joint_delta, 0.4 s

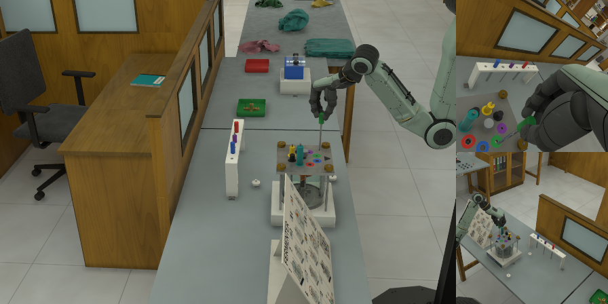R joints 6 -2 142 -34 -109 34, 439 -141 380, 3 -6 -100, 49 -87 7, 9, tips 20 43 148, 31 71 150, 8 71 149, -13 51 67. Torso joints 838. Base. Camera 875 1443 1151, -7 -87 -49, -100 9 -3

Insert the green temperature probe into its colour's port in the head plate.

R516497489516517503491t501510497i499494498m501496498r500500500 B500500500
